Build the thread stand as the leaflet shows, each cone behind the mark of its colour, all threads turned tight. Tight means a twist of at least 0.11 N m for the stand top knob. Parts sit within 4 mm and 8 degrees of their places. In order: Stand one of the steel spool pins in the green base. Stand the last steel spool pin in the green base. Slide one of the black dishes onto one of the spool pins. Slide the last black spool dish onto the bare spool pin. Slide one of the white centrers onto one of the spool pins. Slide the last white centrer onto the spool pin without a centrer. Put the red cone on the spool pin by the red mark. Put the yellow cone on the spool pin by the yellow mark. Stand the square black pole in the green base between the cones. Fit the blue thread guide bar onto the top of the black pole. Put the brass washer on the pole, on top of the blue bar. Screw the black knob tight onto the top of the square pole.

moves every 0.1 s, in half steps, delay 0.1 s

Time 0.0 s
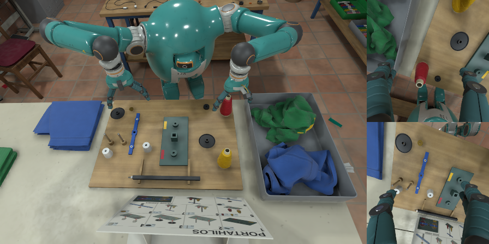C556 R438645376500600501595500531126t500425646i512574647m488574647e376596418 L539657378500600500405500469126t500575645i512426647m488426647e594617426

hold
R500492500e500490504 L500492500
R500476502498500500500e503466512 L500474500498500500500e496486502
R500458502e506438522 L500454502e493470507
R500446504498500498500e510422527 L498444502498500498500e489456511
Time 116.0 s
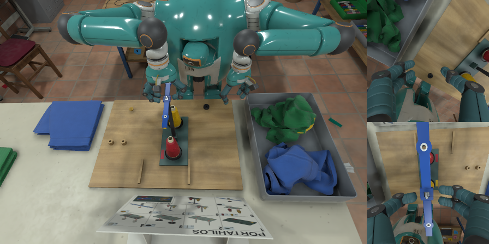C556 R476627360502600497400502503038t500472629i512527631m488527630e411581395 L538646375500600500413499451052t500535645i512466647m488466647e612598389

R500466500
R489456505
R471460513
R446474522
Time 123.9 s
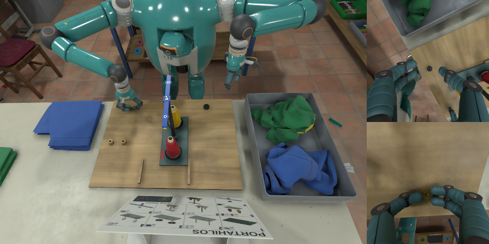C556 R419695405495600500400495504013t500482629i512513630m488513630e359611434 L539646395500600500452500412043t500531645i512470647m488470646e605595429

hold
R504476498
R509452496
R532440483e520470477
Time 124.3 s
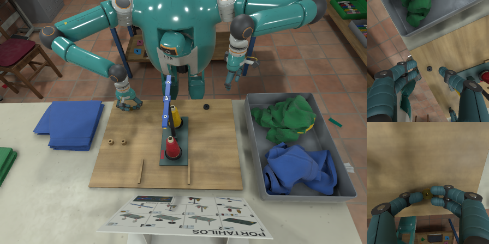C556 R420691405495600500400495503013t500482630i512513630m488513631e359609434 L539646395500600500452500412043t500531645i512470647m488470646e605595429

R553440473
R570436465
R574432465501500502500
R566422467
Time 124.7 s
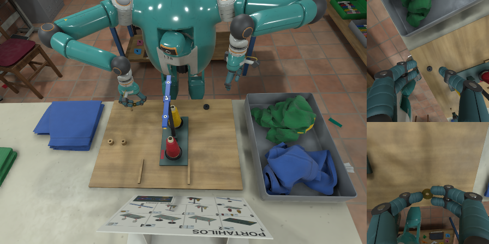C556 R430680400495600500400495503013t500482630i512513630m488513631e366605426 L539646395500600500452500412043t500531645i512470647m488470646e605595429

R557414471
R543406480
R531400486
R517396490e520444500
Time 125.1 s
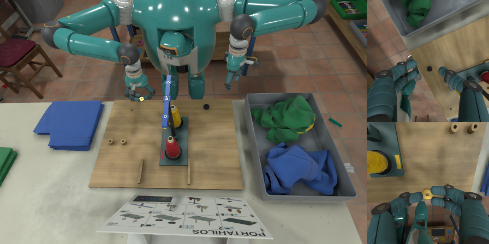C556 R442661394495600500400495503013t500482630i512513630m488513631e376598418 L539646395500600500452500412043t500531645i512470647m488470646e605595429

R510394493
R506392495500502500500
R507396492
R519402480
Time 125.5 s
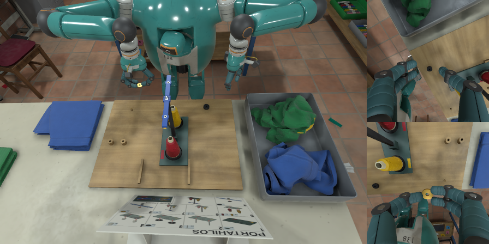C556 R445638392495600500400495504013t500482630i512513630m488513631e380587418 L539646395500600500452500412043t500531645i512470647m488470646e605595429

R536412463
R554434446499500503500e575456476
R566456434e588456476
R572478428e595476473
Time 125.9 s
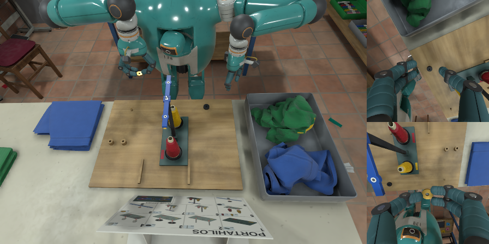C556 R452619384495600500400495504013t500482630i512513630m488513631e391577415 L539646395500600500452500412043t500531645i512470647m488470646e605595429

R575490425
R574504423
R567508426
R551514445
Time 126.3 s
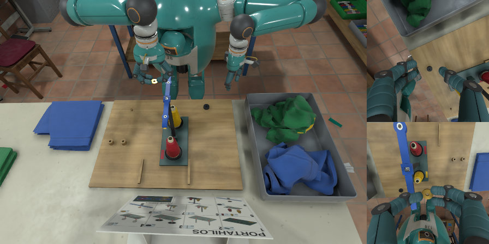C556 R470617366495600501400495504013t500482630i512513630m488513631e419576408 L539646395500600500452500412043t500531645i512470647m488470646e605595429

R533520467 L500498500
R515516484
hold
R499502498
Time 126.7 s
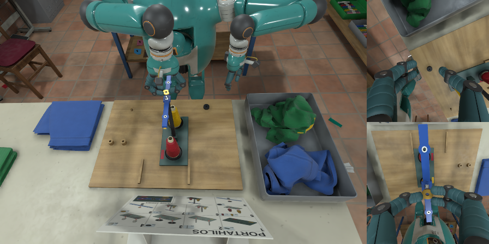C556 R476619360495600500400495504013t500482630i512513630m488513631e425578407 L539645395500600500452500412043t500531645i512470647m488470646e605595429

hold
hold
hold
R499504498503500496500
R497510495505500491500
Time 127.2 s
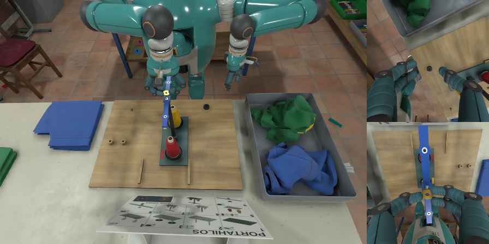C556 R476619360495600500400495504013t500482630i512513630m488513631e425578407 L539645395500600500452500412043t500531645i512470647m488470646e605595429

R497514495
R499514498
R501516502
R500516500
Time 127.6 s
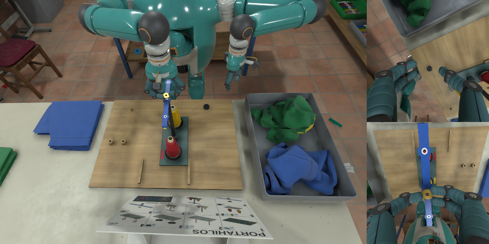C556 R476622359499600502400499504013t500482630i512513630m488513631e423580406 L539645395500600500452500412043t500531645i512470647m488470646e605595429

R500510500
R500504500
hold
hold
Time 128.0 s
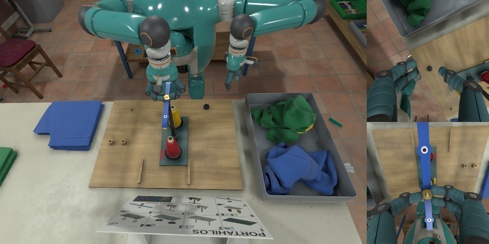C556 R476624359499600502400499504013t500482630i512513630m488513631e423581406 L539645395500600500452500412043t500531645i512470647m488470646e605595429

hold
Lt500507503i500494502m500493502
Lt500518504i500481503m500479504
Lt500535502i500466501m500470502
Lt500536498i500465498m500464498
Li500477497
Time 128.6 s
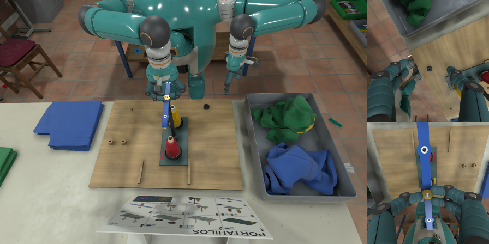C556 R476624359499600502400499504013t500482630i512513630m488513631e423581406 L539645395500600500452500412093t500556649i512446650m488447650e605595429

Lt500512497i500486497m500485497
Lt500505498
Lt500503499
Rt500503498i500498500m500498499 L500502500t500496500i500504500m500503500
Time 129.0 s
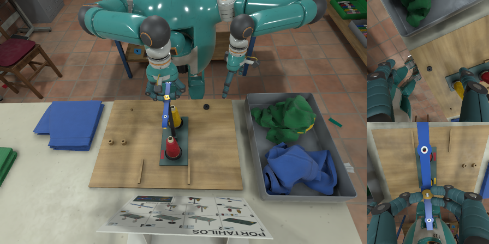C556 R476624359499600502400499504013t500482630i512513630m488513631e423581406 L539645395500600500452500412126t500574646i512426647m488427647e605595429

Rt500501499i500499500m500499500 L493510503500496500500t500488500i500512500m500512500
Rt500499500i500501500m500501500 L486522507500494500500t500488500i500512500
Rt500497500i500502500m500502500 L479532508500492500500t500490499i500511499m500510499
R500496500t500496500i500504500m500504500 L476538509500490500500t500493499i500511499m500510499
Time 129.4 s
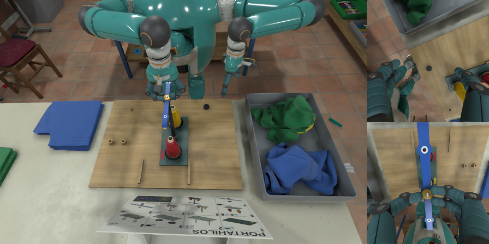C556 R476624359499600502400499504014t500482630i512513631m488513631e423581406 L537649396500600500454500411108t500563646i512438647m488438647e605596428

R498478501t500492500i500510500m500510500 L474540510501488502500t500495500i500511500m500510500
R494460505t500494500m500510500 L472542511500488500500t500495500i500512500m500511500
R473462517i500507500 L472542511500488500500t500494500i500513496m500512498
R448476531t500499500 L470542512500488500500t500492500i500512492m500511495
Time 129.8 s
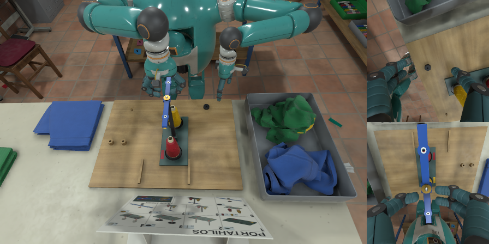C556 R474618361499600502400499503031t500475630i512522631m488523631e421578407 L531659398500600500463500407085t500555646i512454646m488452646e601601422

R427490541m500501500 L470542512500488500500t500491500i500513485m500512489e484516479
R418498547 L470542512500488500500t500491498i500511488m500513486
R416506551499500498500 L472542511500488500500t500491495i500504493
R420510551 L473542513498488501500t500491491i500503497m500503494
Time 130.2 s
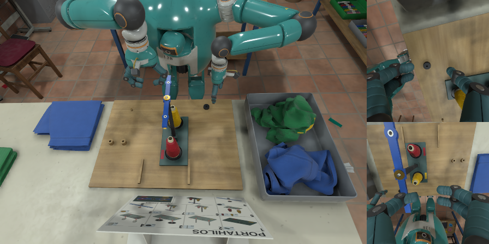C556 R459617369499600501400499504032t500474630i512524631m488524631e406577410 L525667401500600500471500404060t500545645i512469632m488467634e598605419

R426532546e414510534 L473542513498488501500t500490488i500501499m500501498
R437554536e426518530 L472542511500490500500t500490493
R453574527 L476542509500490500500t500493500i500506498m500506498
R461580521 L481540507500490500500t500502501i500501500m500501500
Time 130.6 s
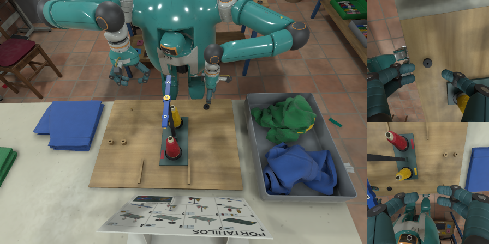C556 R445626379499600501400499504032t500474630i512524631m488524631e386579417 L519676403500600500479500402046t500533634i512470631m488469631e593611414

R451570523499500498500 L486534504t500500495i500499500
R433558531 L491532504500498500500t500499494
R421544539 L495528503500498500500t500496498i500503499m500503499
R421534539 L496522502t500501500i500499500m500499500
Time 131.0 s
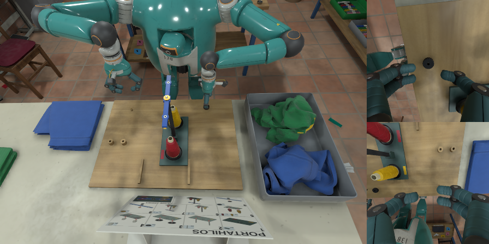C556 R432640385500600500400500504032t500474630i512524631m488524631e373586424 L516684404500600500483500401044t500532630i512470630m488471630e590617412

R432526534 L500512500t500500499
R448518527 Li500498501
R472508515
hold
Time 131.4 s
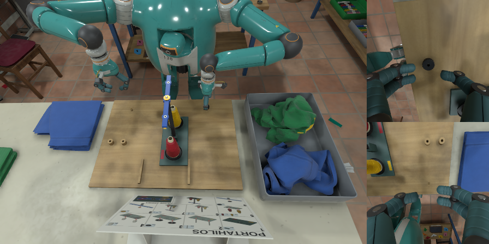C556 R419645392500600500400500504032t500474630i512524631m488524631e361589436 L516686404500600500484500401044t500531629i512470630m488470630e590619412

R499500498
hold
R500500500 L500504500
L501520502
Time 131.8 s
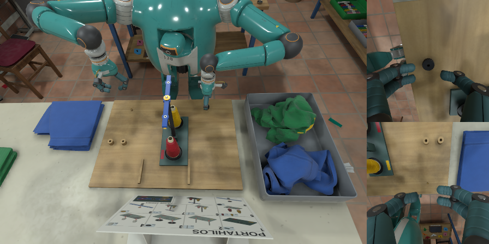C556 R419645392500600500400500504032t500474630i512524631m488524631e361589437 L516686404500600500483500401044t500531629i512470631m488470630e590619412

L503536501
L502540499
L500538500
L500530500
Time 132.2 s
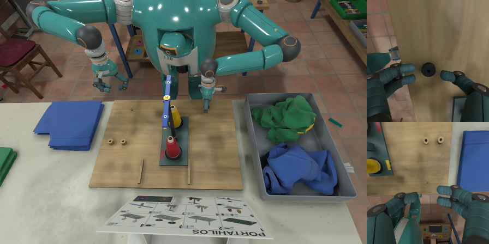C556 R419645392500600500400500504032t500474630i512524631m488524631e361589437 L516693404500600500484500401044t500531629i512470631m488470630e590622412

L500520500
L500510500e498498501
hold
hold
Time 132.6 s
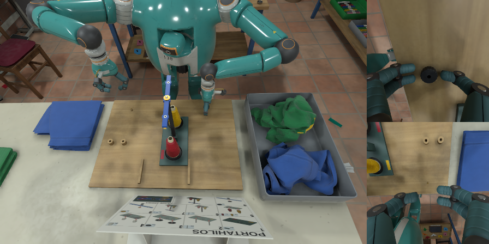C556 R419645392500600500400500504032t500474630i512524631m488524631e361589437 L516697404500600500484500401044t500531629i512470631m488470630e589624413

hold
L500502500
L500502500
L500502500
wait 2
Lt500494500i500505500m500505500
hold
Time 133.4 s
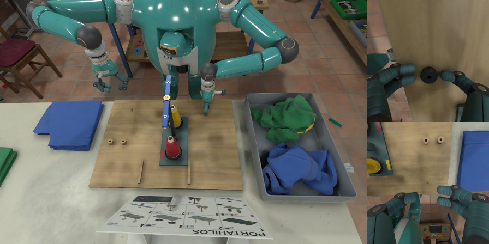C556 R419645392500600500400500504032t500474630i512524631m488524631e361589437 L516697404500600500484500401044t500531629i512470630m488470630e589624413

Li500505500
Lt500497500i500505500m500505500
Li500505500m500505500
Lt500498500i500505500
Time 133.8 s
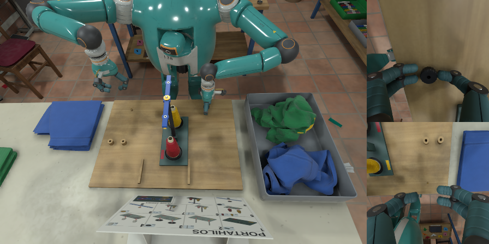C556 R419645392500600500400500504032t500474630i512524631m488524631e361589437 L516697404500600500484500401033t500525629i512475630m488475630e589625413

Lt500498500i500505500m500504500
Lt500497500i500505500m500504500
Lt500497500i500505500m500504500
Lt500501500i500505500m500499500
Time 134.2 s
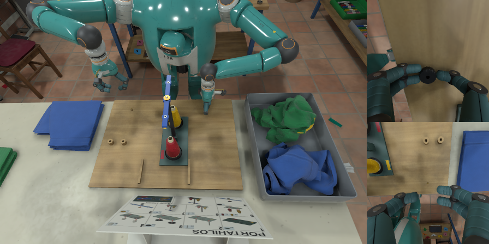C556 R419645392500600500400500504032t500474630i512524631m488524631e361589437 L516697404500600500483500401024t500523629i512482630m488480630e589625413

Li500505500m500499500
Lt500498499i500501499m500502499
Lt500493497i500502498m500505498
hold
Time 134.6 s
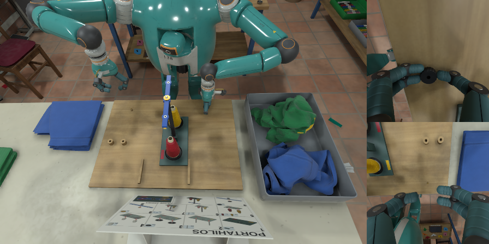C556 R419645392500600500400500504032t500474630i512524631m488524631e361589437 L516697404500600500484500401023t500523629i512485630m488481630e589625413

Lt500495499i500502499
Lt500496499i500503499m500505499
Lt500495498i500504498m500505498
hold
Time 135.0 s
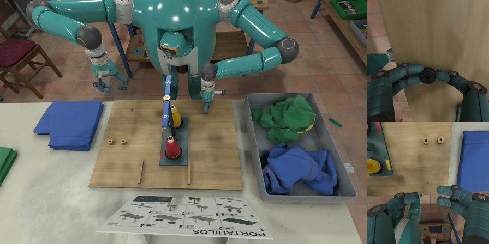C556 R419645392500600500400500504032t500474630i512524631m488524631e361589437 L516697404500600500484500401021t500521629i512484630m488481630e589625413

Lt500493497i500505498m500507498
L499488498
L498466496t500492497i500505498
L491448482500492500500i500505498m500508497
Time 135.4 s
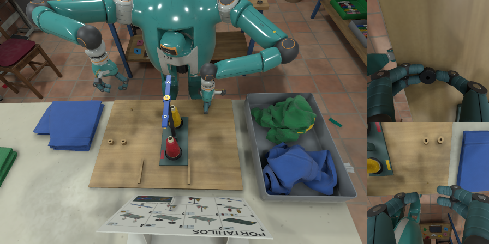C556 R419645392500600500400500504032t500474630i512524631m488524631e361589437 L516696404500600500483500401021t500521629i512485630m488481630e589624413

L479442461500478500500
L470440441500468500500i500506498
L464438433500464500500m500509496
L467434434500464500500t500492497
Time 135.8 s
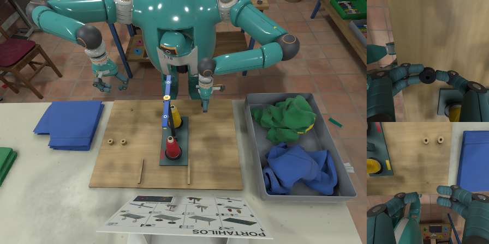C556 R419645392500600500400500504032t500474630i512524631m488524631e361589437 L512683395500600500501500400020t500521629i512485630m488481631e584617408

L470430441500464500500
L474424450500462500500
L479420459500462500500
L484418470499464498500
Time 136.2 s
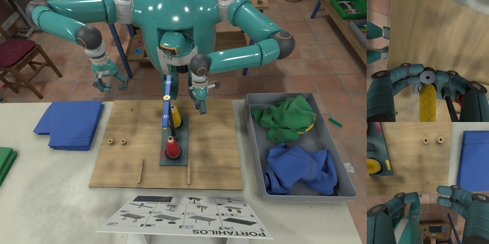C556 R419645392500600500400500504032t500474630i512524631m488524631e361589437 L506669384500600500525500403020t500521629i512485630m488482631e578612404

L491416480497464499500e482448495
L494410487498464501500
L498404492500462500500
L498404496500462500500
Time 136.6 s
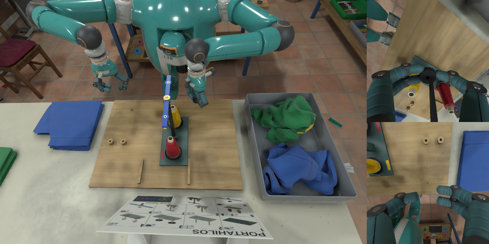C556 R419645392500600500400500504032t500474630i512524631m488524631e361589437 L503650379500600499550500414020t500521629i512485630m488482631e574601403

L496406497500464500500
L493412494500464500500e482432509
L487424491500464500500e476432509
L478434482500462500500e466442507
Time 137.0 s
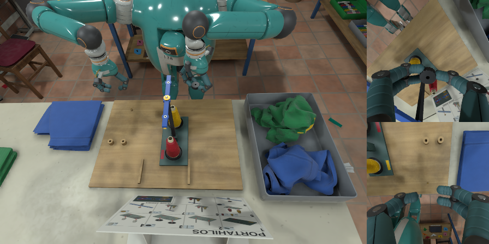C556 R419645392500600500400500504032t500474630i512524631m488524631e361589437 L503630378500600500572500431020t500521629i512485630m488482631e571589404

L468442473500464500500e451446503
L454456464500464500500e437458497
L440472453500464500500
L430486445499464498500t500491496
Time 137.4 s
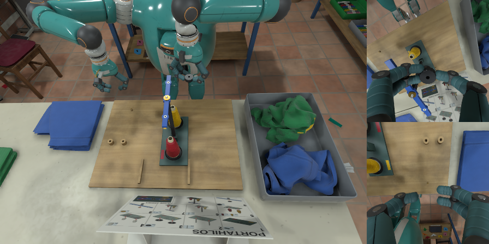C556 R419645392500600500400500504032t500474630i512524631m488524631e361589437 L496617373500600500588500453020t500521629i512485630m488482631e561577405

L426496442497464499500m500510495
L437508450498468501500
L455518466498480501500
L475518481498490501500
